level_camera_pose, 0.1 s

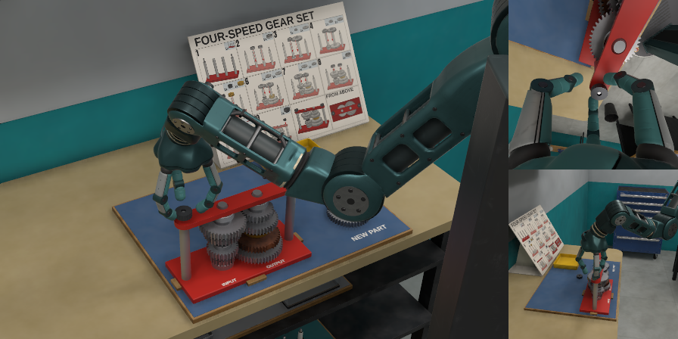R -104 807 1042, -1 100 0, 35 1 -94, 41, tips 0 -27 152, 24 14 152, -27 16 153. Base. Camera 989, 1 58 82, 100 -2 0
R474702511499600500535501406041t500500500i500500500m500500500 B500500500

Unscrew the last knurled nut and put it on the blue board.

R480702505500600500533500406038t500500501m504497499
